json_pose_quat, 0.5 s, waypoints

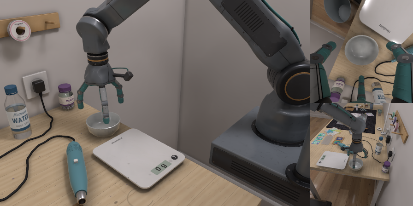R 504 318 85, 0 0 -100, 0 100 0, 132, tips 0 -74 146, 64 37 147, -64 37 147. Camera -124 766 500, 59 -66 -47, -74 -67 1
{"arm": {"position": [0.504, 0.318, 0.085], "rotation": [0.000, 0.000, 1.000, -0.001], "gripper": 0.132, "thumb": [0.000, -0.074, 0.146], "index": [0.064, 0.037, 0.147], "middle": [-0.064, 0.037, 0.147]}}

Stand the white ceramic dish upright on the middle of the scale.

{"arm": {"position": [0.504, 0.318, 0.061], "gripper": 0.122, "thumb": [0.000, -0.067, 0.146], "index": [0.060, 0.035, 0.146], "middle": [-0.060, 0.035, 0.146]}}
